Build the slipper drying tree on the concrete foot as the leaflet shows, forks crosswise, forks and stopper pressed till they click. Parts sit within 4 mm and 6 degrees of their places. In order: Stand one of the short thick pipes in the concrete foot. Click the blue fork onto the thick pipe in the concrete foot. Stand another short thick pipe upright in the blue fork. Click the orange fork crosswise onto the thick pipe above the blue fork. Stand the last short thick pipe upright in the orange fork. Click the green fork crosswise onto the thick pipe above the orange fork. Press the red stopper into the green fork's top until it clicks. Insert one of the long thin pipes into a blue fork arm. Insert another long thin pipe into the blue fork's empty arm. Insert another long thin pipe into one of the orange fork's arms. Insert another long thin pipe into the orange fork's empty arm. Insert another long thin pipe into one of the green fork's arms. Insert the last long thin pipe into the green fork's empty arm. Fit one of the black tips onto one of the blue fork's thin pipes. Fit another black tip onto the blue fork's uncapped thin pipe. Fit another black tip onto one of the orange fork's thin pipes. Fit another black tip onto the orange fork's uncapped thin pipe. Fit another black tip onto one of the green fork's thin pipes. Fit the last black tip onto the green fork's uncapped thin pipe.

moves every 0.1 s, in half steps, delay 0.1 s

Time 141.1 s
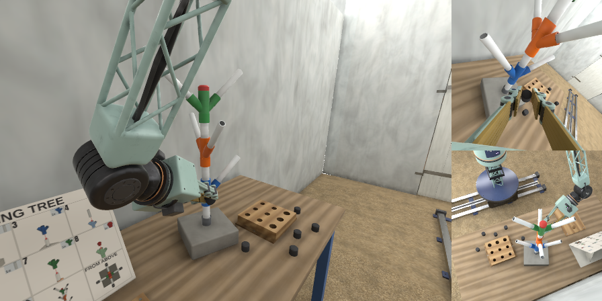C516 R482573391534551579589456490028e524438306

R405432504509478479500
R404436506509478477500
R404434506509478477500
R404436508509478479500
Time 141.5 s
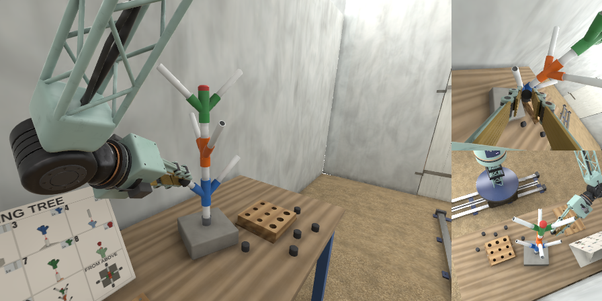C516 R462559392531543585581442500028e522443301

R410440510509480481500
R420450514508482483500
R435464518508484487500
R461488523507486491500
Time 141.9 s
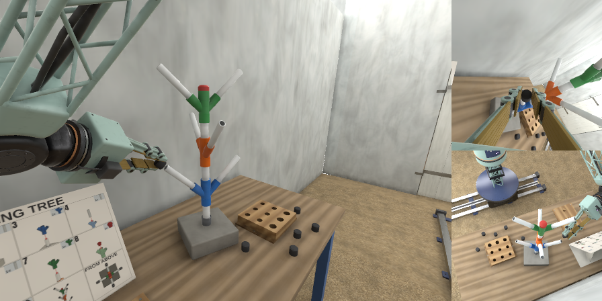C516 R446548394527538588573432507028e519451299

R484508528507490495500
R503522525504492497500
R514526518
R515518510
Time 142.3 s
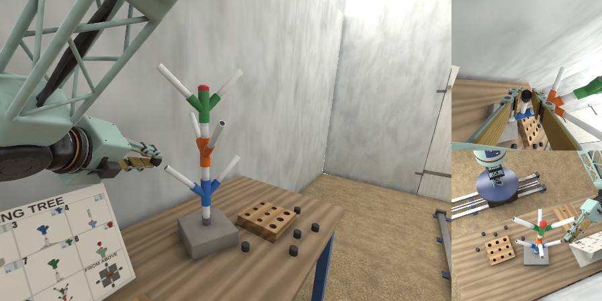C516 R445551399524535591571430508028e519454301

R509508505
R504504503
hold
hold
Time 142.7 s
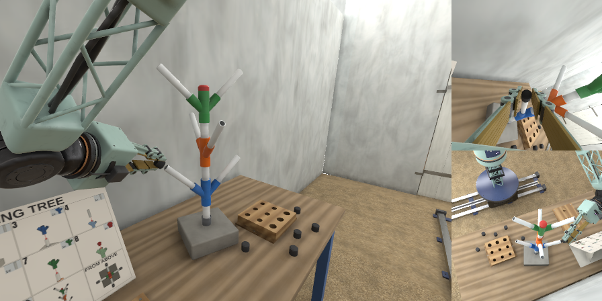C516 R446553400524535591571430509028e519453302

hold
R506506503
R511510506498502500500
R513514508
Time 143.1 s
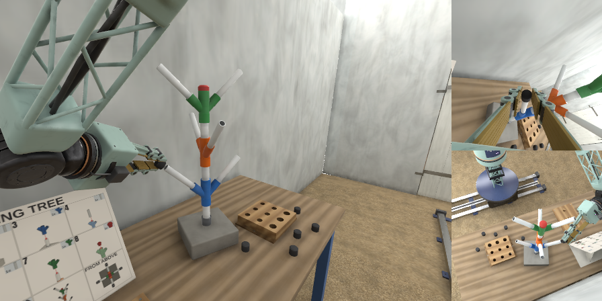C516 R447554401524535590571430508028e519453303

R513514506
R515516508
R517518508
R517518508
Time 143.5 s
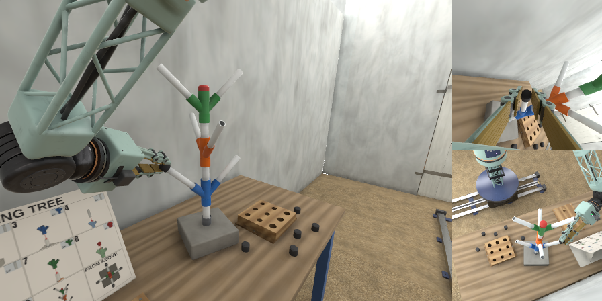C516 R450557402525536590571430508028e519453304

R511512506
R506506503
hold
hold
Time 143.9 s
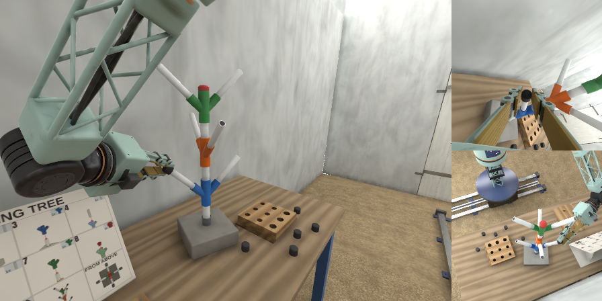C516 R452558403525536590571430508028e520453305

hold
R502504502500500500524
hold
hold
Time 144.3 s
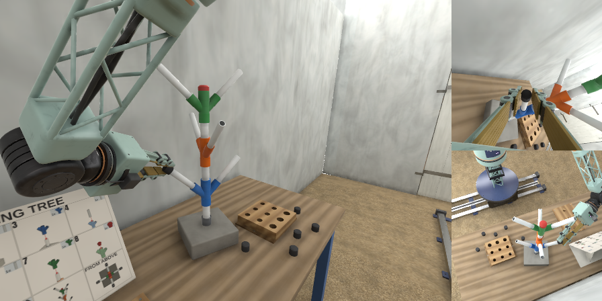C516 R452559403525536590571430508043e520453305

hold
hold
hold
hold
hold
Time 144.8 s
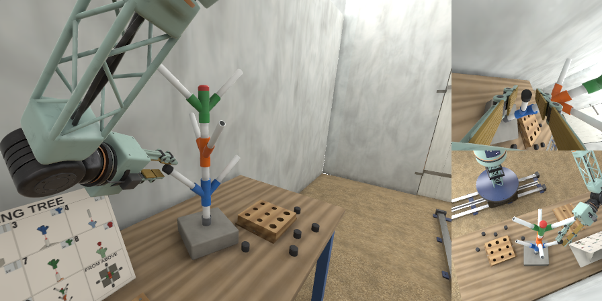C516 R452559403525536590571430508052e520453305

R497494490
R497486477
R498474457500502502500
R505468444497504504500
R528476443495510507500
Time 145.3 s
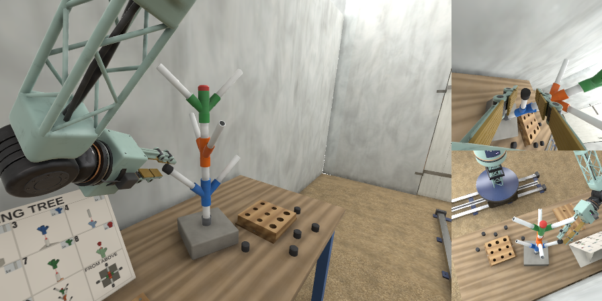C516 R451555397524536590572431508052e520448300

R555492453494516513500
R581518468491524519500
R600534479489528523500
R608546494487530524500
